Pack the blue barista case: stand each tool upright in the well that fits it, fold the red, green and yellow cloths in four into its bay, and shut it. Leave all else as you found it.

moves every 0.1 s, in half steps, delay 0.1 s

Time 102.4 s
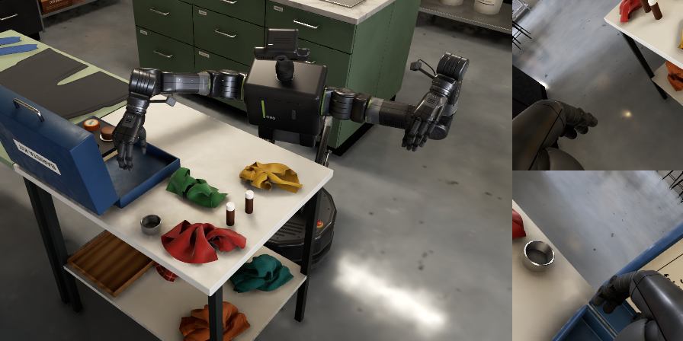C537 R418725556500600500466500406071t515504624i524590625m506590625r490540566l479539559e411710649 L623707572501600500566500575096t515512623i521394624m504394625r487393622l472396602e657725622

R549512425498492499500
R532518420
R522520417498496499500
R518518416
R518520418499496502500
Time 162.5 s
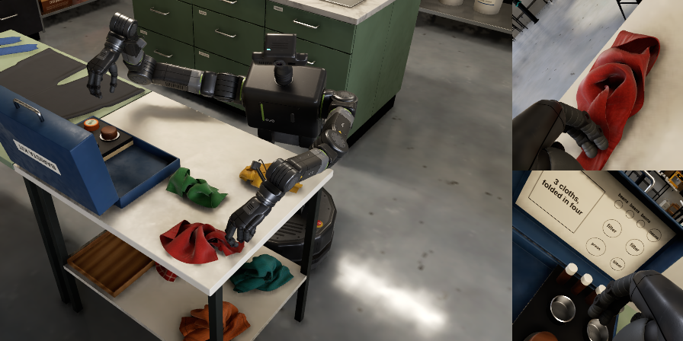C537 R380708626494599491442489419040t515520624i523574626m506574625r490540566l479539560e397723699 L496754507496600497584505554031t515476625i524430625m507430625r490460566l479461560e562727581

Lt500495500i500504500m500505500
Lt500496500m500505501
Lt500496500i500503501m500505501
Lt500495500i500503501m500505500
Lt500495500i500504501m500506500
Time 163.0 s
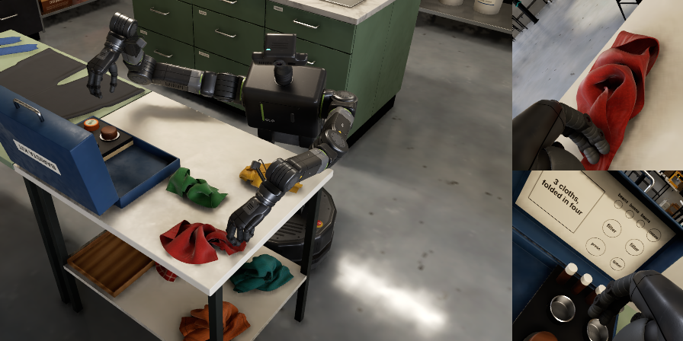C537 R380708626494599491442489419040t515520624i523574626m506574625r490540566l479539560e397723699 L496754507496600497584505554016t515468625i524436625m507438626r490460566l479461560e562727581

Lt500495500i500506500m500506500
Lt500495500i500506500m500506500
Lt499495500i500506500m500506500
Lt499495500i500506500m500506500
Lt500493499i500507499m499506499
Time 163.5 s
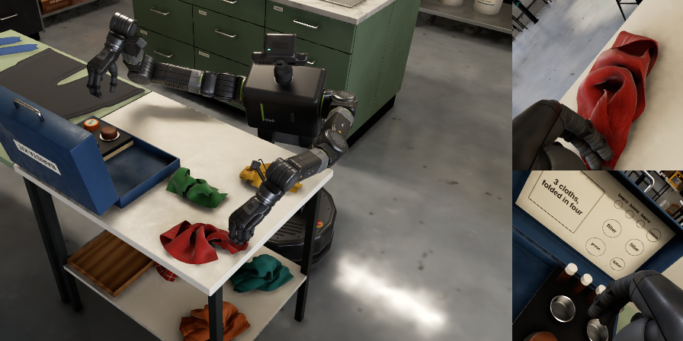C537 R380708626494599491442489419040t515520624i523574626m506574625r490540566l479539560e397723699 L496754507496600497584505554001t515461625i524443626m507446626r490460566l479461560e562727581

Li500507499m499506499
Lt500493499i500506499
Lt500495498i499501499m500503499
Lt501489497i498503499m500505498r500499498l500500498
Lt501488496i498504499m499506497r500500497
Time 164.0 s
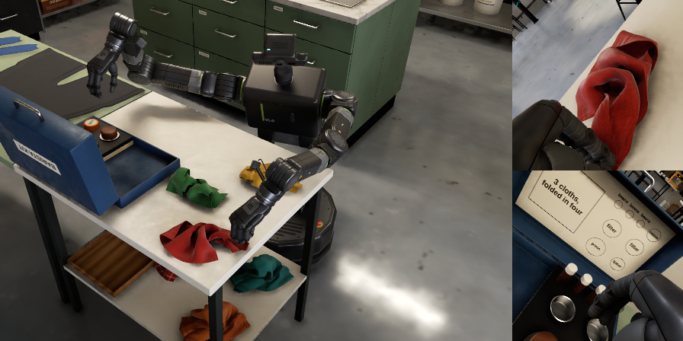C537 R380708626494599491442489419040t515520624i523574626m506574625r490540566l479539560e397723699 L496754507496600497584505554000t515459626i524451625m506451626r490460566l479461560e562727581

Lr500500497l501500497
Lr500500497
Lm500504498r500500497l501499497
Lr500500497
Lr500500497l500500498
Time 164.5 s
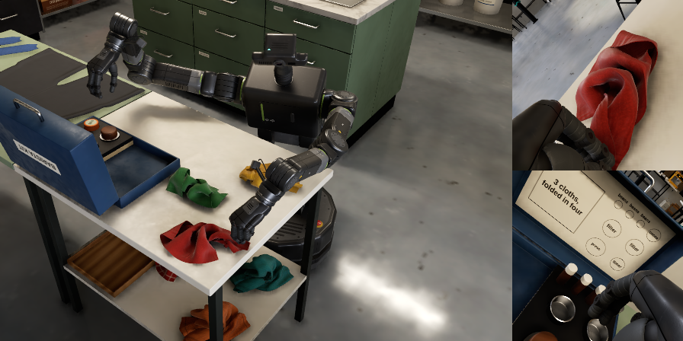C537 R380708626494599491442489419040t515520624i523574626m506574625r490540566l479539560e397723699 L496754507496600497584505553000t515457625i523451625m506452625r490460562l479461556e562727581

Lr500500497l500500498
Ll500500498
Lr500500498
L504502501t500497499i500498500m500498500r500499500
L504490501t500515501i502482502m501481502r500500502l500500503
L503480503t500526501i502469501m501471502r500499505l500501504
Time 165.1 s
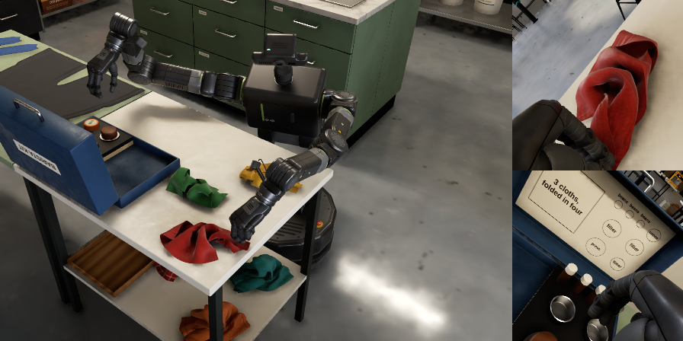C537 R380708626494599491442489419040t515520624i523574626m506574625r490540566l479539560e397723699 L496754507496600497584504554000t515457625i524450626m506452625r490460558l479460552e562727581

L503472505t500532500i500469500m501470501r500500505l500501506
L503472505498494501500t500524498i498479498m499478498
L502478507495482503500r500500502
L503486505494472505500i500497499m499495499r500500502l500500501
L501490504494468505500
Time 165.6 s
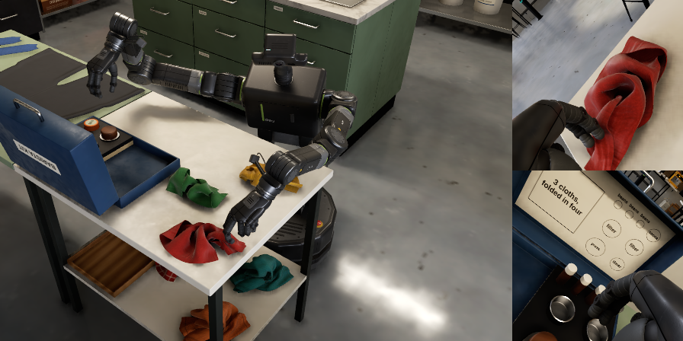C537 R380708626494599491442489419040t515520624i523574626m506574625r490540566l479539560e397723699 L496748507496600496581505558062t515491624i523414626m506415625r491460564l479461559e563725581

L498490506494468507500r500500502e527506493
L496490507492468506500e522504496
L498490506492466506500e514502496
L497492503493466504500
L497490503492466506500
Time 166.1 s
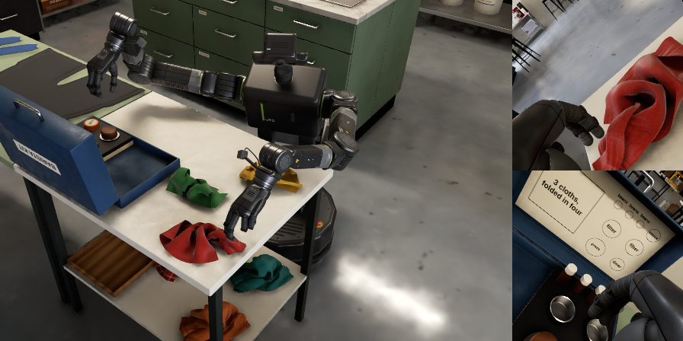C537 R380708626494599491442489419040t515520624i523574626m506574625r490540566l479539560e397723699 L495746508494599488561513578064t515493624i524414625m506413625r491460566l478461559e571727579

L496488505492466506500
L498488506494466507500
L496488505494466505500
L497490503493466504500
L497490503493466504500
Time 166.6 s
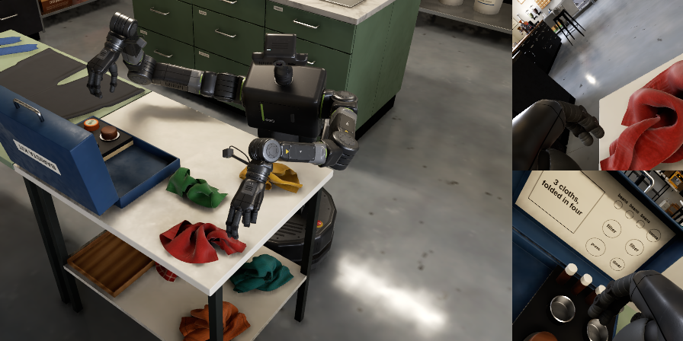C537 R380708626493599491442489419040t515520624i523574626m506574625r490540566l479539560e397723699 L494744508494598480534521592064t515493624i524414625m506413625r491460566l478461559e570727579

L501492504494476505500
L501496504
hold
hold
L502498501
